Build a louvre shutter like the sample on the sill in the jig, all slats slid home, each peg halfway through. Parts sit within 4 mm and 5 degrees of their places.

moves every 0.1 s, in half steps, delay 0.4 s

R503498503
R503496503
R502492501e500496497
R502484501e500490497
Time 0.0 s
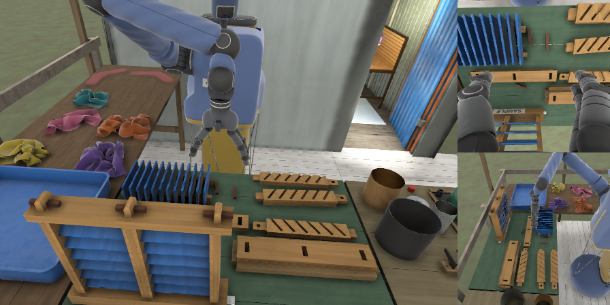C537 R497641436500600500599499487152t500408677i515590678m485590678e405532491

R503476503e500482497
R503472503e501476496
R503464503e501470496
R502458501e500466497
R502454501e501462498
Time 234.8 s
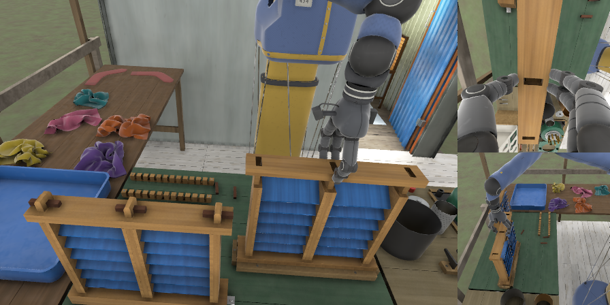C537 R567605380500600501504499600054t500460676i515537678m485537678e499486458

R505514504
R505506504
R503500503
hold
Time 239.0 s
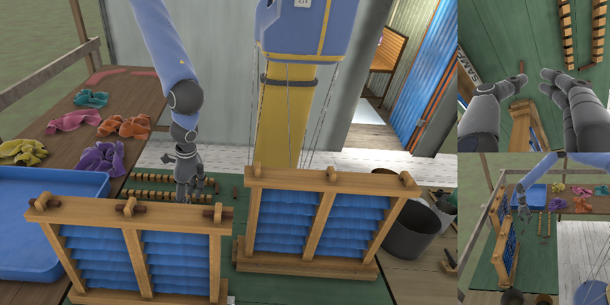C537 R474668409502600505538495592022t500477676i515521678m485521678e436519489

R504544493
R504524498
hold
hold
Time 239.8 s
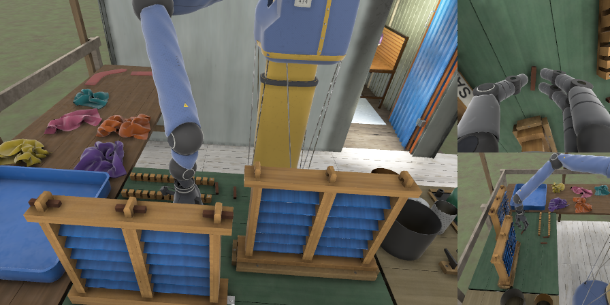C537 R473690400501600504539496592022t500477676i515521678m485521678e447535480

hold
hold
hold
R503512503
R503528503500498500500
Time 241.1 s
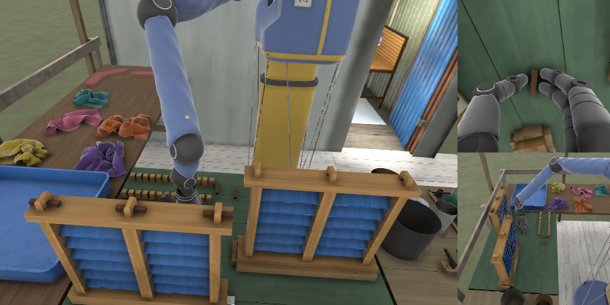C537 R473698400501600504538496592022t500477676i515521678m485521678e449542479

Rt500503501i500495500m500495500
R503504505501498498500t500504500i500495500m500495500
Rt500505500i500495500m500495500
Rt500505500i500495500m500495500
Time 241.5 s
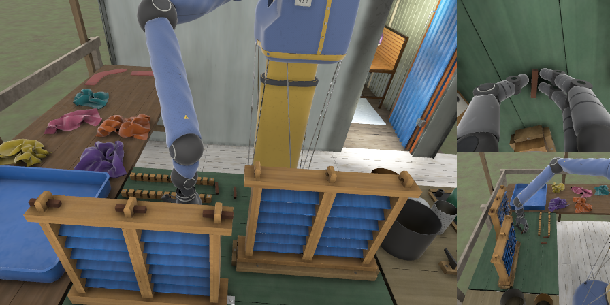C537 R473698400501600503538497592018t500479676i515520678m485520678e449544480

Rt500505500i500495500m500495500
Rt500502499i500499499m500499499
Rt500510496i500494497m500494497
Rt500518492i500488494m500488494
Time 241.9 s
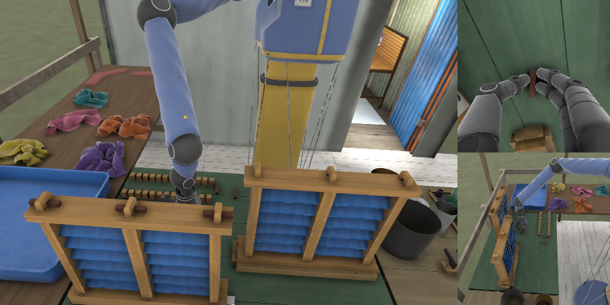C537 R473698399501600502538497593010t500481677i515514678m485514678e448544480

Rt500524489i500484493m500484493
hold
R503498508t500522490
R503486508t500521490
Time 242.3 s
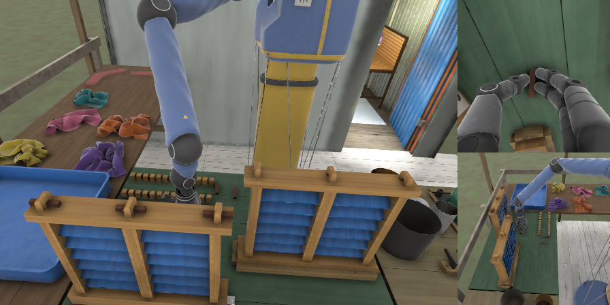C537 R473698399501600502538498593008t500482677i515512678m485512678e448544480

R503466505
R503444503
R504424511
R504406522
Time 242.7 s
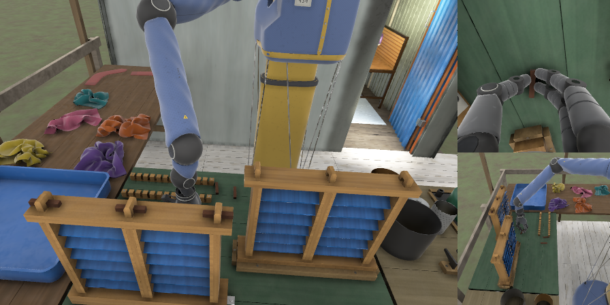C537 R473698400502600503537497593006t500483676i515512677m485512677e448544480

R507396535502498501500e465436525
R509396545502496501500
R515398547502496501500
R523398547503496500500
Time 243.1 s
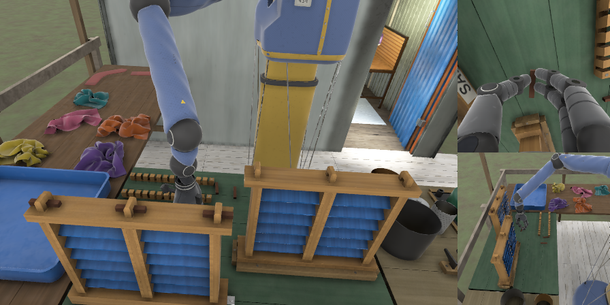C537 R473685402502600503537497593006t500483676i515512677m485511677e444537483

R536400541504494501500e486450517
R549404535503492503500e499448504
R564410524503492503500
R576418516503490503500
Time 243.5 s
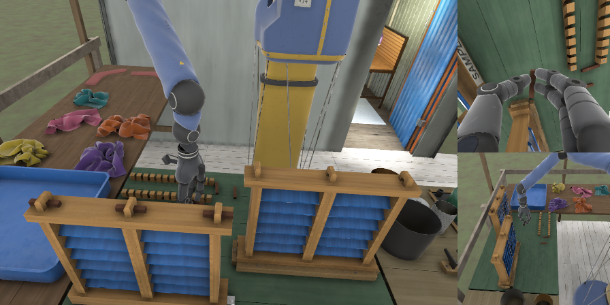C537 R476663411501600502535498594006t500483676i515512677m485511677e434523491

R587428506503490503500
R595438497503490503500e546472456
R603446488503488503500e560468446
R604456484503488503500
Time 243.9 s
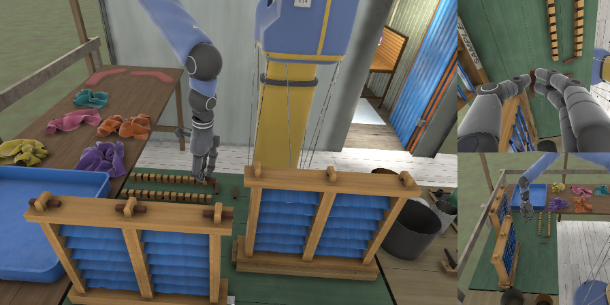C537 R487644417499600502530498595006t500483676i515512677m485511677e431511494

R605460482503490503500
R604458481500490503500
R605460482500488503500e577474448
R605460482500488503500e593448448
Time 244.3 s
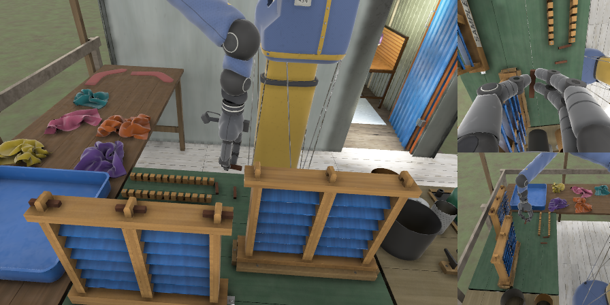C537 R507632416497600503522498598006t500483676i515512677m485511677e440503486

R605460480500490503500e594450452
R605458480500490503500e590468457
R602460483500488503500e585484460
R604462481500488503500e588484462
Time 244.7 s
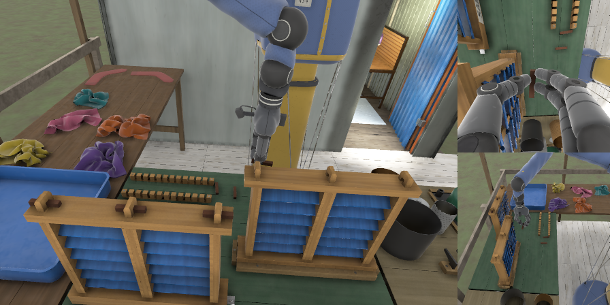C537 R529623412494600503514498599006t500483676i515512677m485511677e456498475

R604462481502490501500e603464467
R605460480500490503500e611452472
R603458475499488502500e609464475
R601460471499488502500
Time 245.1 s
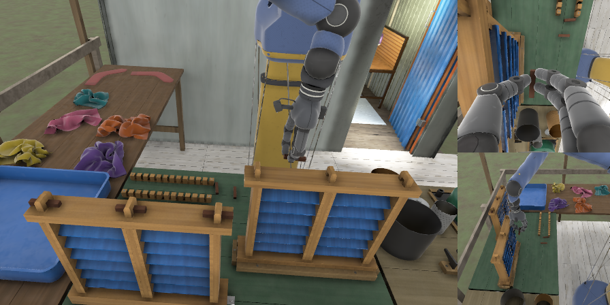C537 R551615407492600503505498600006t500483676i515512677m485511677e476489466

R596462462500488503500
R590464451500488503500
R577468435499488502500
R558474418497490503500
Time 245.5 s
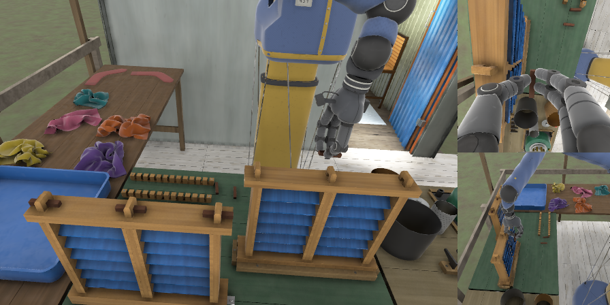C537 R573607402490599503497497600006t500483676i515512677m485511677e499480460

R540486421497492503500
R527504436499494502500
R517518456
R513530479497498500500e545530491
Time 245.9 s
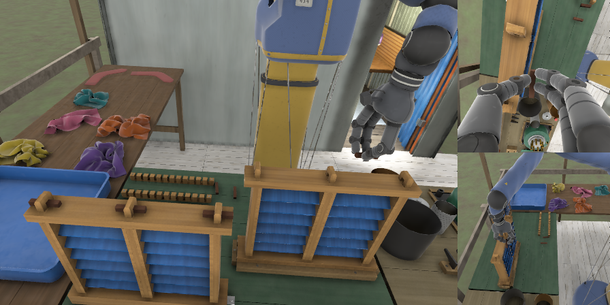C537 R591600390488599502488496599006t500483676i515512677m485511677e522478457

R511526494e529524494
R507510501
hold
hold
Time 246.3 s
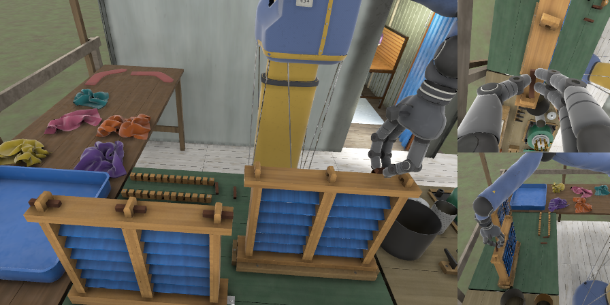C537 R597602377487599503485495599006t500483676i515512677m485511677e539483455

R503498503499500502500
R503498503
R505502504
R507506504497500500500
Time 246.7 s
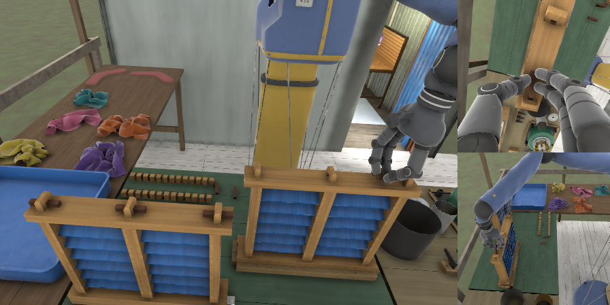C537 R598605376487599501484497599006t500483676i515512677m485511677e541485454

R512510505
R512508505499500502500
R512506505499500502500
R510502504
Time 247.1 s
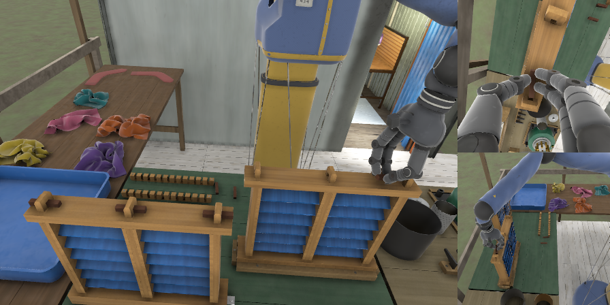C537 R598606376486599501484497599006t500483676i515512677m485511677e542485454

R509500502
R508498499
R507498501500502500500
R506500502498506499500
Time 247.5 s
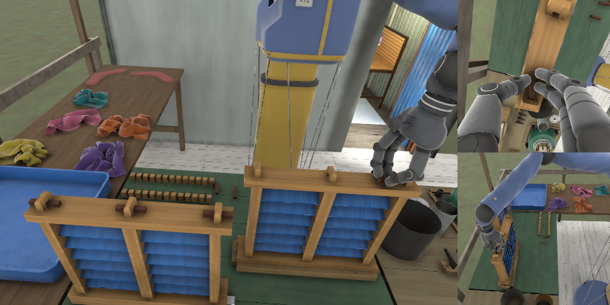C537 R600608376485599499484498599006t500483676i515512677m485511677e543486454

R505500507498512499500
R503498508500516497500
R506498508501518496500
R508500509500520494500
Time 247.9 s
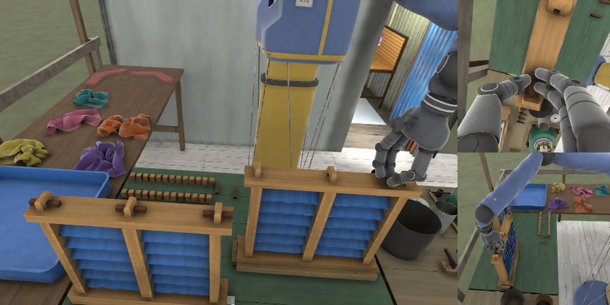C537 R601608376486599500485498599006t500483676i515512677m485512677e544487454

R508500509498518493500
R510500506499512492500
R512500505501506493500
hold
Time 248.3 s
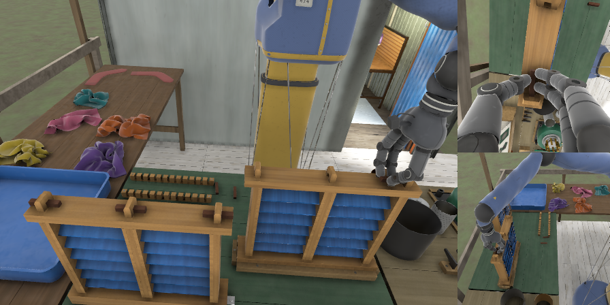C537 R602608377488599501497499600006t500483676i515512677m485512677e542488454

hold
hold
hold
hold
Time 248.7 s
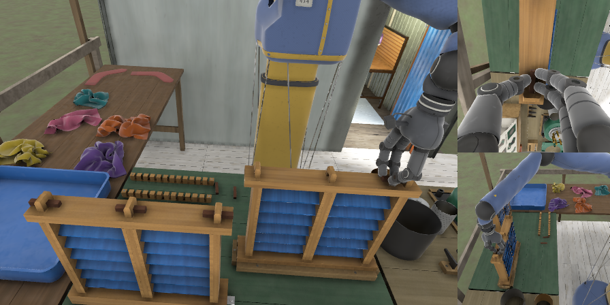C537 R604608378494600502505499600006t500483676i515512677m485512677e537490453

R500500506
R500502506
R502500504
hold
hold
